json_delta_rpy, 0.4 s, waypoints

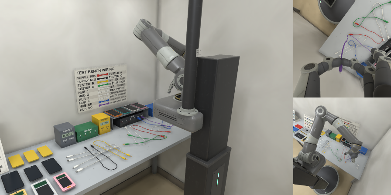R 348 -331 322, 4 0 -100, 79 61 3, 0, tips 0 -13 158, 30 94 176, 0 7 160, -30 94 176. Base. Camera -559 854 721, 71 -64 -30, -67 -74 1

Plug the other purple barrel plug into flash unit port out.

{"arm": {"position": {"x": 74.6, "y": -32.3, "z": 0.9}, "rotation": {"roll": 0.0, "pitch": 0.3, "yaw": 12.4}, "thumb": {"thumb_x": 0.0, "thumb_y": 7.5, "thumb_z": -4.2}, "index": {"index_x": 0.0, "index_y": -0.1, "index_z": 0.1}, "middle": {"middle_x": 0.0, "middle_y": -12.2, "middle_z": -7.3}, "ring": {"ring_x": 0.0, "ring_y": 0.2, "ring_z": -0.2}}, "base": {"forward": 0.1, "left": 0.0, "turn_left": 0.0}}
